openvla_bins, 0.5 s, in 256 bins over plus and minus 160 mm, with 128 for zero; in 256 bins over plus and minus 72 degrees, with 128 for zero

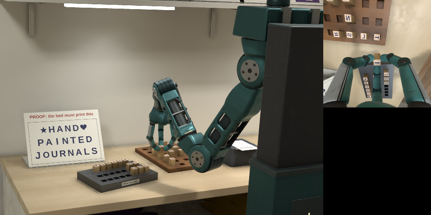R -1 137 1906, -2 95 31, 6 31 -95, 18, tips 0 -18 152, 15 9 152, -14 8 152. Base. Camera 649, 5 -97 -22

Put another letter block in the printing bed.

43 135 74 137 121 123 5 128 128 128 128 127 128 126 129 129 128 128 128
